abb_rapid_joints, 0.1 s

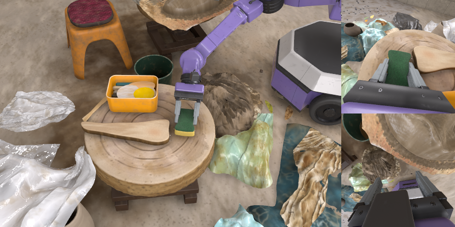R joints 110 -5 66 57 92 97 -154, 555 62 465, 0 0 -100, 0 -100 0, 94. L joints 81 -3 -62 55 24 -46 -75, 543 638 295, -10 81 -57, 99 12 0, 50. Torso joints 211. Camera 397 1337 1107, 19 -65 -74, -96 -27 0
T_ROB_R: MoveAbsJ [110.0,-4.6,65.8,57.4,91.6,96.7,-154.3], vmax, fine, tool0;
T_ROB_R: g_MoveTo 94.0;
T_ROB_L: MoveAbsJ [81.2,-3.4,-62.1,54.9,24.0,-45.5,-75.2], vmax, fine, tool0;
T_ROB_L: g_MoveTo 50.2;
Set_torso [210.8];

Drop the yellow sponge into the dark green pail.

T_ROB_R: MoveAbsJ [109.9,-4.7,65.8,57.3,91.6,96.8,-154.4], vmax, fine, tool0;
T_ROB_L: MoveAbsJ [81.7,-6.5,-61.8,56.8,23.9,-46.5,-73.5], vmax, fine, tool0;
T_ROB_L: g_MoveTo 47.2;
